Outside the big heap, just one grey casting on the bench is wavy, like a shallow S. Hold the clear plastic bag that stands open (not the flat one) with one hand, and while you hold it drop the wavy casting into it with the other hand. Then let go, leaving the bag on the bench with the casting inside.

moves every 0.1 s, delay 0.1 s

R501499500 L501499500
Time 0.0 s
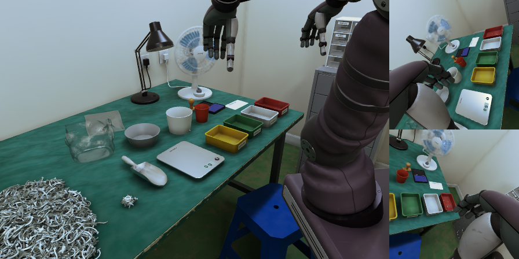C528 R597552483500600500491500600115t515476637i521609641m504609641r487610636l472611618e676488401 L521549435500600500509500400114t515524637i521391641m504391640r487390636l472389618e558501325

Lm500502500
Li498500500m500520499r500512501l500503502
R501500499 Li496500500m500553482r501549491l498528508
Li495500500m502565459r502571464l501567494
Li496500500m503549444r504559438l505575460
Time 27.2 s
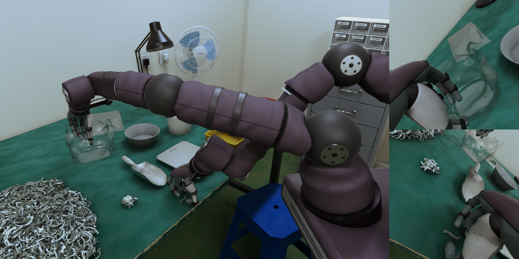C528 R491659421500600500425500566015t515520621i515564622m506535580r491532570l478532563e587546407 L403631476500600500547500412026t515481639i521442641m504439640r488445636l472439621e486559396

Lt500495500i500505500m500504500r500506499l500505500
R502500499 Lt499495500i500505500m500504500r500506499l500505500
Lt499495500i500505500m500504500r500505500l500505500
Lt500495500i500505500m500504500r500504500l500505500
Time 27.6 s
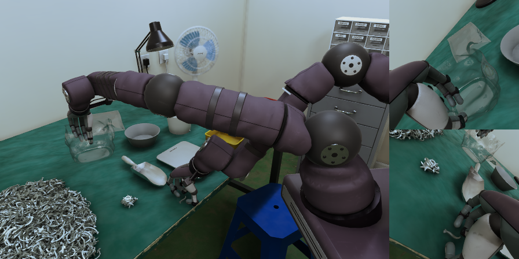C528 R491659421500600500425500566015t515520621i515564622m506535580r491532570l478532563e587546407 L403631476500600500547500412014t515475639i521448641m504444640r488453636l472445621e486559396

Ri500500501 Lt500495500i500505500m500504500r500504500l500505500
Lt500495500i500505500m500504500l500505500
Lt500495500i500506500m500504500l500505500
Lt500495500m500505500l500504500
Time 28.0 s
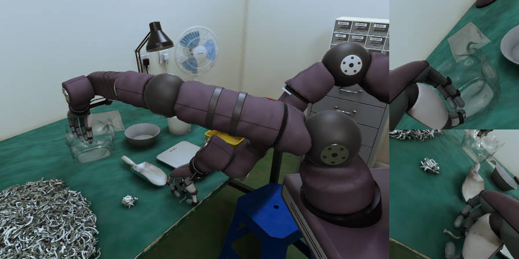C528 R491658421500600500425500566015t515520621i515564622m506535580r491532570l478532563e587546407 L403631476500600500547500412003t515469640i521454641m504449640r488457636l472451621e486559396

Lt500494500m500505500
Lt500493500m500505500
Lt500497499m500505500
Lt500494498i499504498m500501499
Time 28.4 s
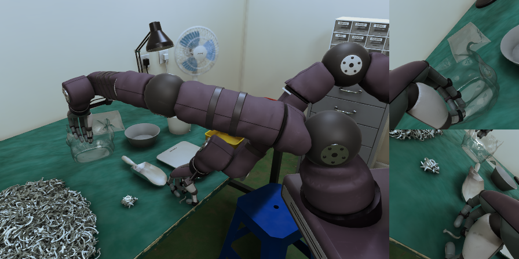C528 R491658421500600500425500566015t515520621i516564623m506535580r491532570l478532563e587545407 L403631476500600500547500412000t515467641i522456642m504454641r488458636l472455621e486559396

Lt501488496i498507496m500502498
Lt501483495i498509496m500503498
Lt502482495i498510495m500504498
hold
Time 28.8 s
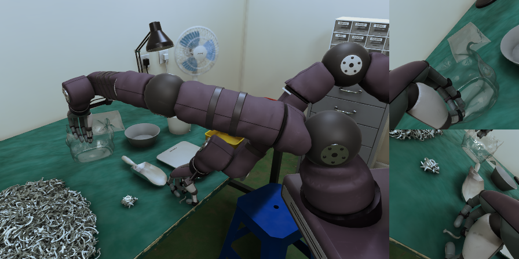C528 R491658421500600500425500566015t515520621i516564623m506535580r491532570l478532563e587545407 L403631476500600500547500412000t515466640i521455642m504455641r488458636l472455621e486559396

hold
hold
hold
hold
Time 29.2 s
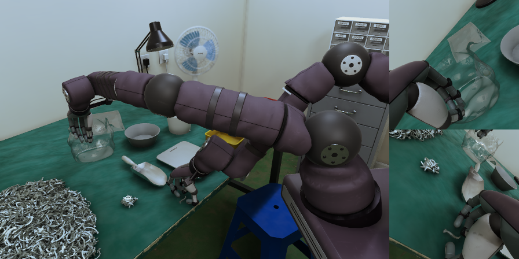C528 R491658421500600500425500566015t515520621i516564623m506535580r491532570l478532563e587545407 L403631476500600500547500412000t515465640i522455642m504455640r488458636l472455621e486559396

Rt500505500i500496501
Rt501505500i501495500
hold
Ri501495500
Rt500501500i500495500
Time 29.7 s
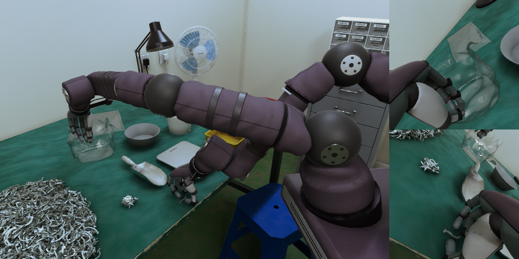C528 R491659421500600500425500566008t516524621i516560622m506535580r491532570l478532563e587546407 L403631476500600500547500412000t515465640i522455642m504455640r488458636l472455621e486559396

Rt500501500
Rt500503500i500495500
Rt500503500
Rt500504500i500495500
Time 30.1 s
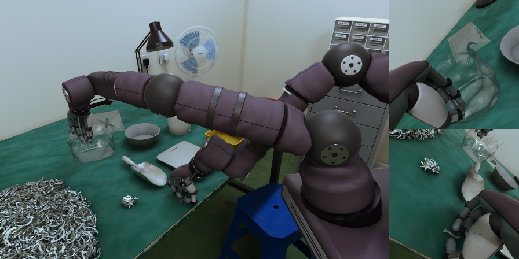C528 R491659421500600500425500566004t516527621i517555622m507535580r491532570l478532563e587546407 L403631476500600500547500412000t515465640i522455642m504455640r488458636l472455621e486559396

Rt501503500i501495500
Rt501503500
Rt501503500i501495500
Rt500503500i500496500
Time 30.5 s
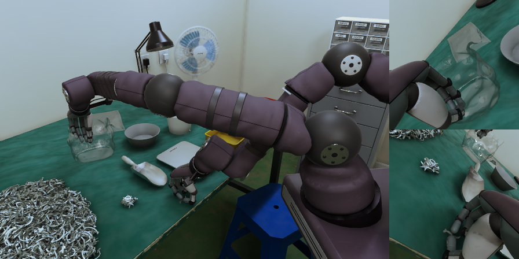C528 R491659421500600500425500566000t517531621i518551622m507535580r491532570l478532563e587546407 L403631476500600500547500412000t515465640i522455642m504455640r488458636l472455621e486559396

Rt500498500i500498500
Rt500501499i500498499m500500499r500500499l500500499
Rt500503499i500497499m500500496r500500496l500500497
Ri500497499
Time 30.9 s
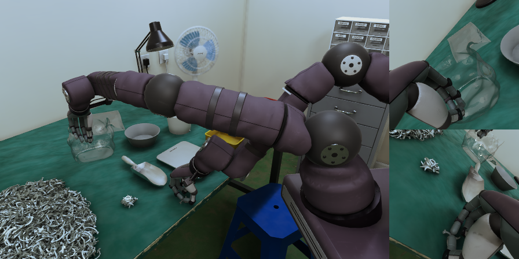C528 R491659421500600500425500566000t517532621i518548622m507535579r491532570l478532562e587546407 L403631476500600500547500412000t515465640i522455642m504455640r488458636l472455621e486559396

Rm500500496r500500496l500501497
Rt500503499i500497499m500500496r500501496l500501497
Rm500500496l500501497
Rm500500496r500501497l500501497
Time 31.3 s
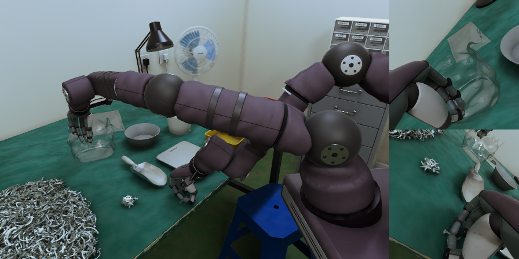C528 R491659421500600500425500566000t517532621i518547622m507535574r491533564l478533558e587546407 L403631476500600500547500412000t515465640i522455642m504455640r488458636l472455621e486559396

Rm500500496r500501497l500501497
hold
Rm500501498r500501498l500501498 L502498498
R502498499 L503497497
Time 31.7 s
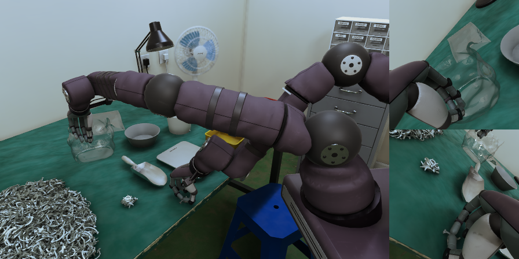C528 R491659421500600500425500566000t517532621i518547622m507535569r491534561l478534555e587546407 L403631476500600500547500412000t515465640i522455642m504455640r488458636l472455621e486559396

R502496499 L504496494
R501491499 L506496489
R501483499 L508496484501500499500
R500474499t500504499i501496498m500501499r500501499 L510496479501500498500
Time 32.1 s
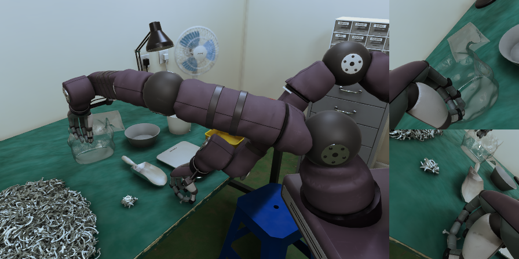C528 R491657421500600500425500566000t517532621i518547623m507536569r491535560l478534554e587544407 L404630473500600500547500412000t515465640i522454642m504455640r488458636l472455621e485556392

R500466500499501501500 L513497476502500497500
R498460502498502503500 L514497474502500497500
R494457505497504505500 L514498472502500497500
R489458507495507508500 L514499472502500497500
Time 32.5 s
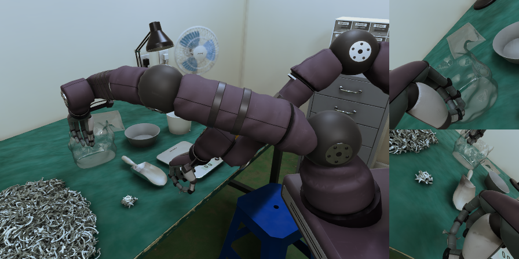C528 R490646422498600498426499567000t517533622i518547623m507537568r491536559l478534554e590539407 L408630467503600502547500412000t515465640i522454642m504455640r488458636l472455621e485551385

R485463510493509511500 L514499472501500497500
R481467513491512514500 L514499473501500497500
R479469514490513516500 L514498474501500497500
R478470514490513517500 L514499475502500497500
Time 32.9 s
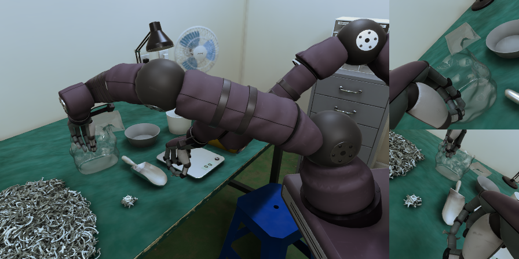C528 R484634425484598491434496575000t517533622i518547623m507537568r491536559l478534554e593534409 L412630458506600503547500412000t515465640i522454642m504455640r488458636l472455621e486546375

R478471513490513517500 L514498476502500497500
R478471514490513517500 L515499477502500497500
R478472514490514517500 L515498478501500497500
R478472514490514517500 L516499479501500497500
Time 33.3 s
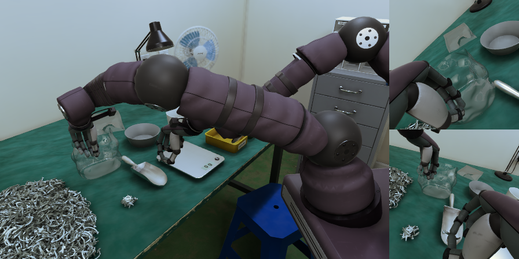C528 R475624429464592484448495585000t517533622i518547623m507537568r491536559l478534554e594533411 L417630450509599506547501412000t515465640i522454642m504455640r488458636l472455621e488542367

R478473513490513517500 L515499480
R478473512490513517500 L515499479501500498500
R477475512490513517500 L515499479501500498500
R475479512491512518500e497522517 L516499479501500497500
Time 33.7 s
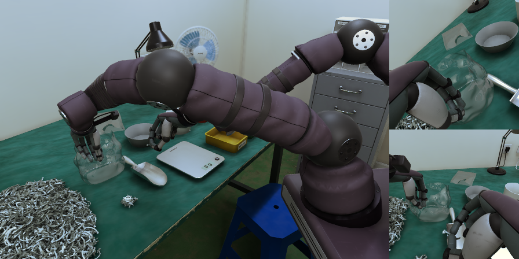C528 R466614434444581480463497593000t517533622i518547623m507537568r491536559l478534554e594534413 L422630443512599507547500412000t515465640i522454642m504455640r488458636l472455621e490538361

R473485512491510519500e496534525 L516499479501500497500
R471492512492508520500e495549532 L515498480502500497500
R467498511493507522500e494567531 L515499480
R465503510494506523500e490586525 L515499480501500498500
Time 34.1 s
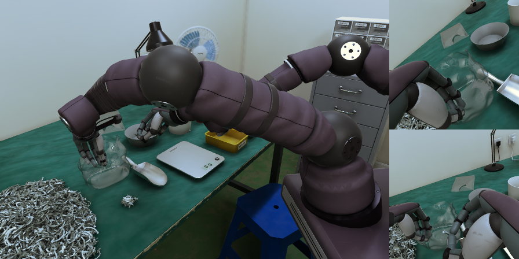C528 R453609438424562480475500597000t517533622i518547623m507537568r491536559l478534554e592549423 L428630436515599509547500412000t515465640i522454642m504455640r488458636l472455621e493535353

R465506511495505523500e488596510 L515499480501500498500
R469506512495505522500e486594491 L514499482501500497500
R475507512497504518500e485581473 L511499485
R483507509498503513500e486562464 L509499489
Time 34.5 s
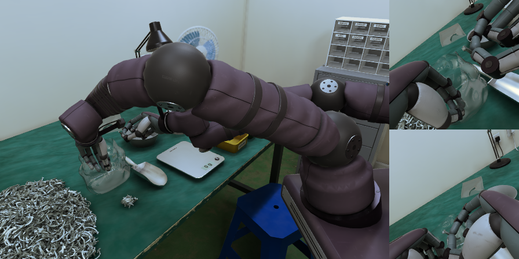C528 R441609441411541482480500598000t517533622i518547623m507537568r491536559l478534554e588578423 L432630430517598509547500412000t515465640i522454642m504455640r488458636l472455621e496533347

R491508507499502508500e488542466 L506499492
hold
hold
hold
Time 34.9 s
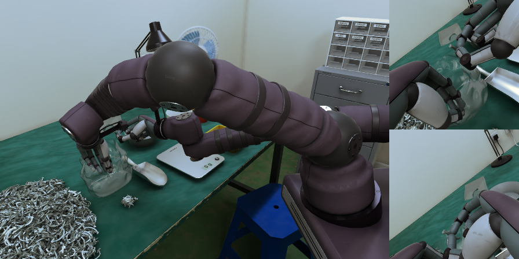C528 R438611443408535483482500598000t517533622i518547623m507537568r491536559l478534554e586588416 L434630428518598510547500412000t515465640i522454642m504455640r488458636l472455621e496533346

R502499498500500501500
L501499499
hold
R502498499
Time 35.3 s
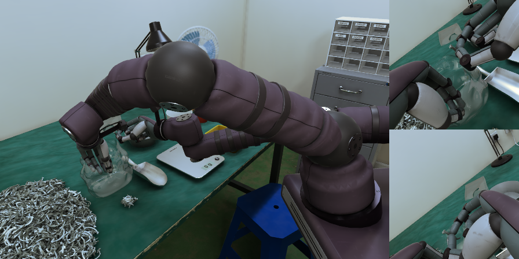C528 R438611443408534483482500598000t517533622i518547623m507537568r491536559l478534554e586588416 L433630428518598509547500412000t515465640i522454642m504455640r488458636l472455621e496533346

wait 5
R503498500 L501499500
hold
hold
hold
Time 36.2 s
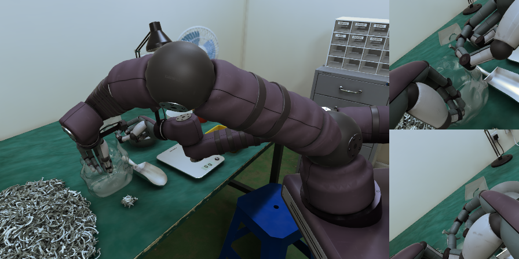C528 R438611443408534483482500598000t517533622i518547623m507537568r491536559l478534554e586588416 L434630428518598509547500412000t515465640i522454642m504455640r488458636l472455621e496533346

R502498499 L502499499501501500500
L504500498501502500500
L508500496501503500500
R502498499500500501500 L511500495500505499500
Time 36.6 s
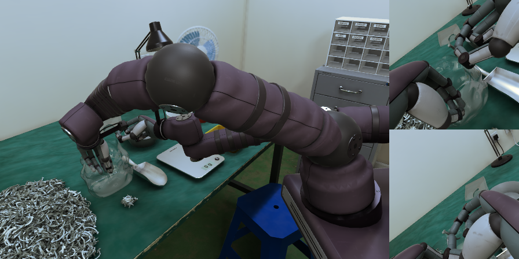C528 R438611443408534483482500598000t517533622i518547623m507537568r491536559l478534554e586588416 L434630428518598510546500411000t515465640i522454642m504455640r488458636l472455621e496533345

R501497500 L514500494500506499500
R501497500500501501500 L515500493500507500500
R501497500500501501500 L515501492500507500500
R501497500 L514500493501507500500
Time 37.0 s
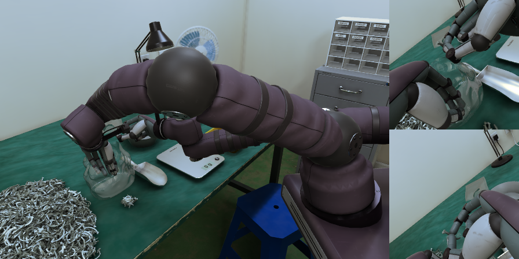C528 R437610444407533483482500598000t517533622i518547623m507537568r491536559l478534554e586589415 L438631426519598509540500408000t515465640i522454642m504455640r488458636l472455621e497534343

R502498500500500501500 L511500494
R502498500 L508500496500503499500
hold
L503499499
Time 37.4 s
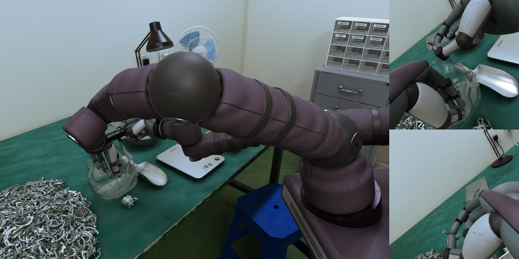C528 R437610444407533484483500598000t517533622i518547623m507537568r491536559l478534554e585589413 L442631424520598508535500406000t515465640i522454642m504455640r488458636l472455621e498535340

hold
hold
Rt500502500i500498499
Rt500501500i500499500
Rt500498500i500502500
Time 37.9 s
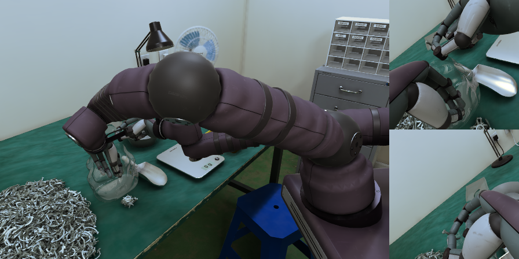C528 R437610444407533483483500598000t517533622i518547623m507537568r491536559l478534554e585589413 L442631424520598507535500406000t515465640i522454642m504455640r488458636l472455621e498535340

Rt500495500i500505499
Rt499491500i499510499m500499503r500499503l500499502
Rt499495500i499508500m500499507r500498506l500498505
Rm500498509r500497508l500498506
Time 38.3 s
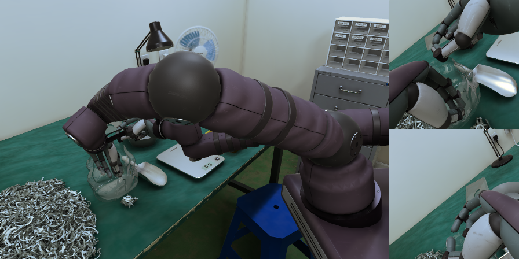C528 R437610444407533483483500598005t517526622i517555622m507536569r491535561l478534555e585589413 L442631424520598507535500406000t515465640i522454642m504455640r488458636l472455621e498535340

Rt500501500m500499507r500498506l500499506
Rm500500505r500499505l500499504
hold
hold
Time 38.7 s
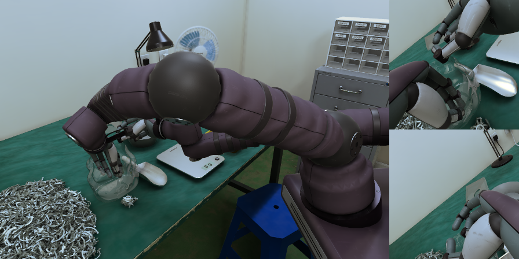C528 R437610444407533483483500598005t516526622i517557623m507535578r491532569l478532562e585589413 L442631424520598507535500406000t515465640i522454642m504455640r488458636l472455621e498535340

R507497500
R513495501500500499500m500500501
R524492503500500497500
R533490504500499496500e529476558
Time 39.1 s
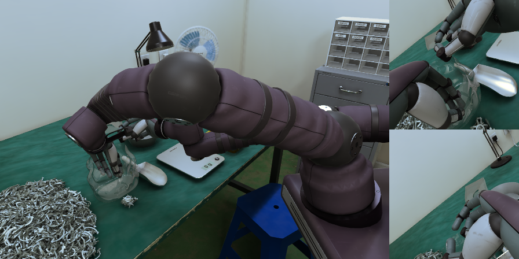C528 R439610444407533484483500599005t516526622i517557623m507535579r491532570l478531562e587588418 L442631424520598507535500406000t515465640i522454642m504455640r488458636l472455621e498535340

R542490504501498495500e536473560 L499499501500500501500e499499504
R548491505503497493500e540468555 L496498502500498503500
R548490505504495488500e537464545 L491498506499496505500e500494506
R544490506506494483500e532457533 L487498508497493506500e499488519
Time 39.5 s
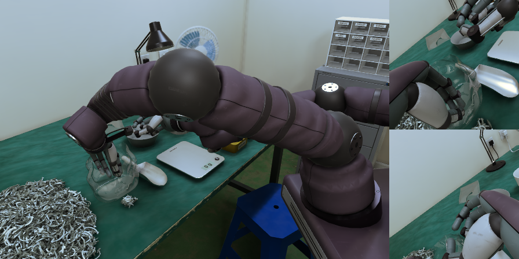C528 R455606446410541483480499598005t516526622i517557623m507535580r491532570l478531562e601577442 L440631425518598507536500407000t515465640i522454642m504455640r488458636l472455621e498533341

R540490506506493480500e526451522 L481498514496491507500e499485529
R538490505506493478500e522447514 L477496518496490509500e499480539
R538489506506493478500 L474496523497491509500e497485541
R538489504506493478500 L473496526497492508500e495491542
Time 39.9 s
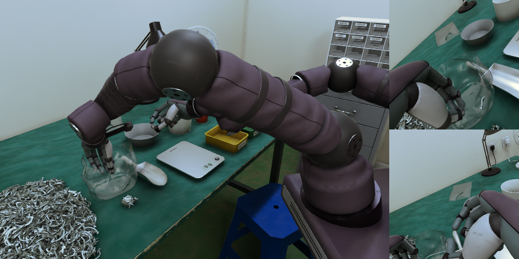C528 R467605448422559480474498596005t516526622i517557623m507535580r491532570l478531562e608565448 L434631429510599505545500411000t515465640i522454642m504455640r488458636l472455621e498529349

R538490505506493478500 L472497531498493506500
R537489504506493478500 L472497534498494505500
R534490503506494479500 L472498537498494504500
R530491502506494481500 L472498537498495504500
